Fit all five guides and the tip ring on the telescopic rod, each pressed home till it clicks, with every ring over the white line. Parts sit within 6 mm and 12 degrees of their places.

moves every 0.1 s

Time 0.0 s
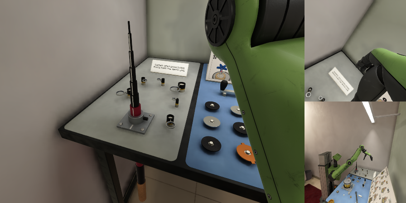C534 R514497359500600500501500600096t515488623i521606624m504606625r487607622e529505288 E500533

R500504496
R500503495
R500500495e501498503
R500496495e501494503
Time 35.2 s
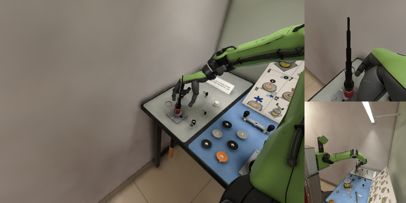C545 R531610357475587457413500549037t515511625i515582626m506543574r490540566e582528309 E473544

R500499493502497499500
hold
R500500494
R500502494500501500500
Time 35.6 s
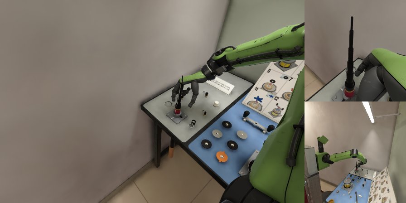C545 R531610356476587458412500548037t515511625i515582626m506543574r490540566e581528309 E473544

R500504494500502500500
R499505493
R498504492500501499500
R496502491500500499500
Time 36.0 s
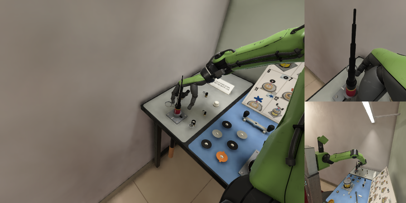C545 R530613356476587458413500550037t515511625i515582626m506543574r490540566e582529309 E473544

R495500490500498500500
R495499488500497500500
R496498488500496500500
R498498489500495500500
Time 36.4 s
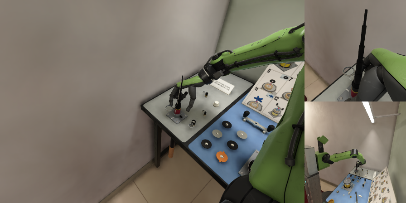C545 R528613352478587456411500545037t515511625i515582626m506543574r490540566e581528309 E473544

R499499490500495500500
hold
R500499494
R500497496500501500500
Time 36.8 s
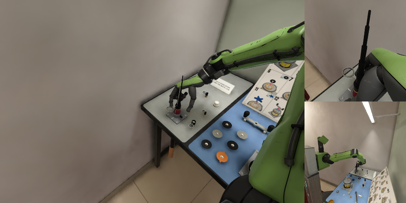C545 R528613351479587456409500542037t515511625i515582626m506544574r490540566e580528309 E473544

R501495499499504500500
R502494502498508501500
R503495504498510502500
R504497504497511502500
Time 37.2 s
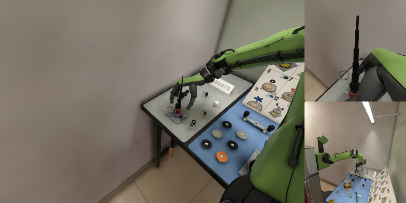C545 R529611354472585456415499552037t515511625i515582626m506543575r490540566e582529309 E473544

R504497503497511502500
R503498501497509501500
R502498499498506501500
R501498497
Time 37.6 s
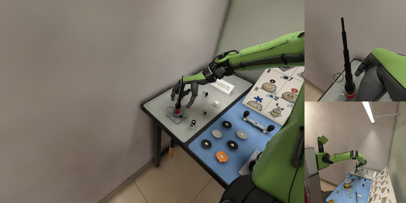C545 R529611357465583456421500561037t515511625i515582626m506543575r490540566e585531307 E473544

R500498496500501500500
hold
hold
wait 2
R500500494499502501500
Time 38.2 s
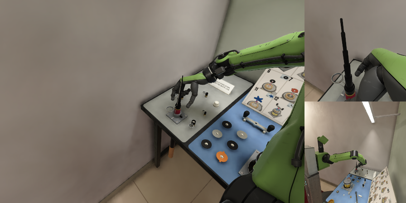C545 R529610357465583456421500562037t515511625i515582626m506543575r490540566e585531307 E473544

R500502494498505502500
R500504493497507503500
R500505492496509504500
R499506492495510505500
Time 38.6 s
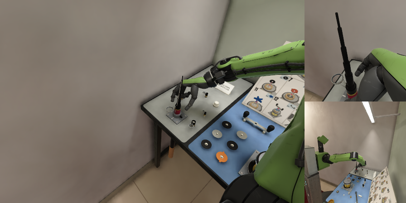C545 R529613356456578456429500570037t515511625i515582626m506543575r490540566e589535305 E473544

R499506492495509505500
R499505493496507504500
R500503494497505503500
R500500494
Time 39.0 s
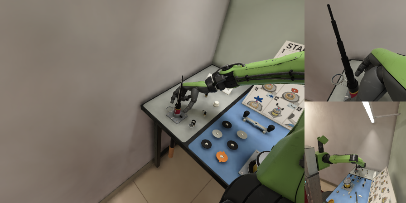C545 R528615355448573456436500577037t515511625i515582626m506543575r490540566e593539303 E473544

hold
hold
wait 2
Rt500505500i500497500
Rt500506500i500496500
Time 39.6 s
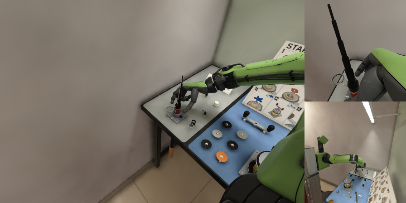C545 R528615355448573456436500577034t515513625i515581626m506543575r490540566e593539303 E473544

Ri500496500
Rt500504500i500494500
Rt500504500i500494500
Rt500504500i500493500
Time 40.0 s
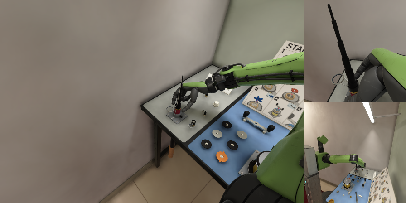C545 R528615355448573456436500576025t515519625i515574626m506543574r490540566e593539303 E473544

Rt500505500i500493500
Rt500505500i500493500
Rt500505500i500493500
Rt500505500i500493500
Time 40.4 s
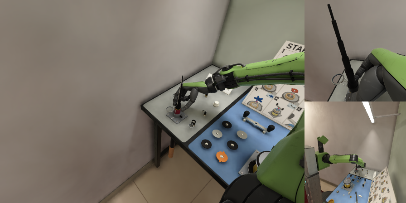C545 R528615355448573456436500576016t515524625i515566626m506543574r490540566e593539303 E473544

Rt500506500i501493500
Rt500506499i500497499
Rt500506500i500498499
Rt500501500i500495499
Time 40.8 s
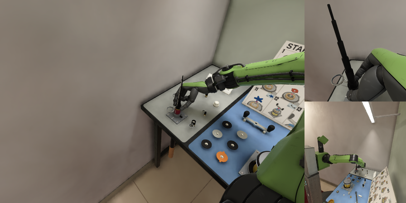C545 R528615355448573456436500576010t515529625i515565626m506543575r490540566e593539303 E473544

Rt501510497i503484496m500500498r500500499
Rt502521493i505474491m500500497r500500497
Rt503528489i506468486m500500497
Rm500500497r500500497
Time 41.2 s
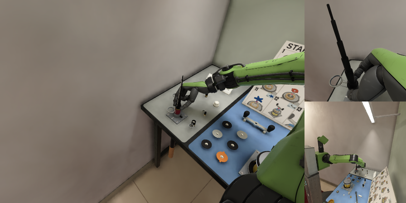C545 R528615355448573456436500577007t515531624i517563626m506543571r490540563e593539303 E473544

Ri502469486m500500497r500500497
Rm500500497
Rm500500497r500500497
hold
Rt504527489m500500497r500501497
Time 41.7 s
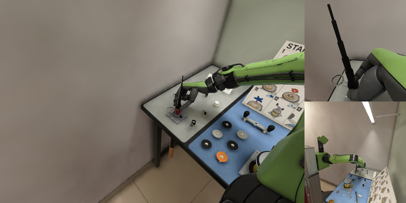C545 R528615355448573456436500576007t515531624i516563626m506544567r490541559e593539303 E473544

hold
Rm500500497r500501498
hold
hold
Rm500501499r500501499
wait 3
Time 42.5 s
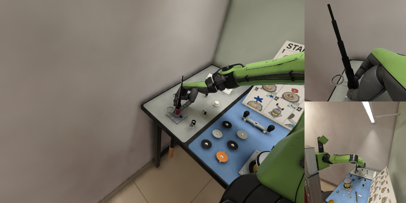C545 R528615355448573456436500576008t515531624i516563626m506545563r490543556e593539303 E473544

hold
R500498495501499498500
R500498495503497497500
R499497495504495496500
R499497495504493496500
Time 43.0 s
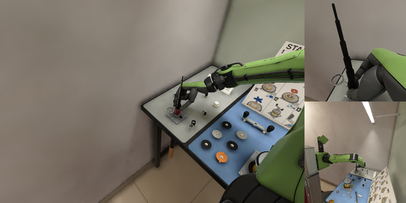C545 R528615355452576457433500574008t515531624i516563626m506545563r490543556e591538304 E473544

R499497495504493496500
R499497495504493496500
R499497495504494496500
R499498495503495496500
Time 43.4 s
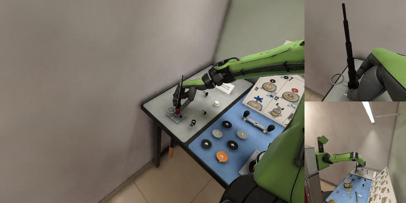C545 R527614355460580456426500567008t515531624i516563626m506545563r490543556e588533306 E473544

R500498495502497498500
hold
hold
Rt505530487i506466484
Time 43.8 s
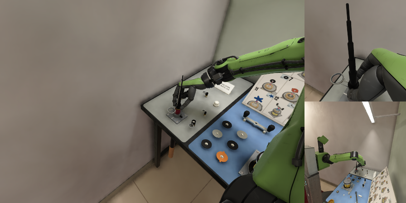C545 R527614355463582457423500564008t515531624i516563626m506545563r490543556e587533306 E473544

Rt505533486i507464482m500501499
Rt505533485i507463481
hold
hold
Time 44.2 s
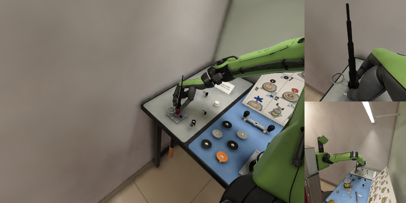C545 R527614355463582457424500564008t516531624i515563626m506546562r490543556e587533306 E473544

R500499495
R500502495501500499500
R500504495502501498500
R500506495502501498500
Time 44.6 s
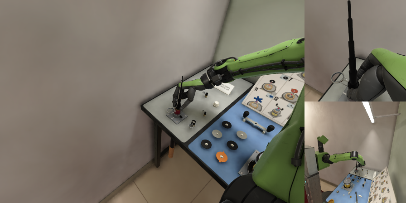C545 R527616355464583458424499565008t517531624i515562626m506546562r490543556e587533307 E473544

R500509495502500498500
R500511495502500498500
R500511495502500497500
R500510495
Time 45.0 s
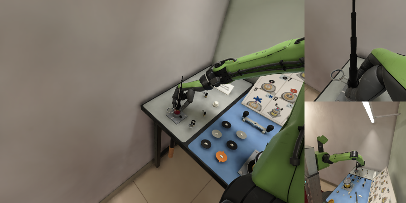C545 R527618356466586461424499565008t520531624i516562626m506546562r490543556e586533308 E473544

R500508495
R501505495499500500500
R502500495498500501500
R502497496498500501500
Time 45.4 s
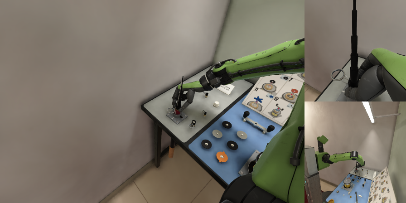C545 R527618355465585460424499565007t521531624i515561625m506546562r490543556e587533307 E473544

R502494496498500501500
R502492496498500501500
R501491496498500501500
R501491496
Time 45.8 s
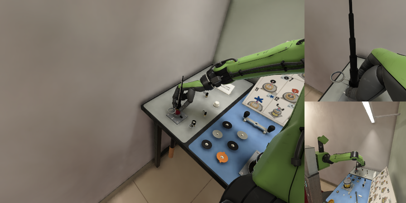C545 R527616354463583457424500565007t520532624i515561626m506545562r490543556e587533306 E473544

hold
hold
hold
R502501496500501500500
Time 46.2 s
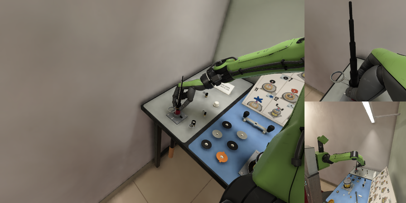C545 R527615354464583457424500565007t520532624i515561626m506545562r490543556e587533307 E473544

R501502496500502500500
R500504495500502500500
R500504495500502500500
hold
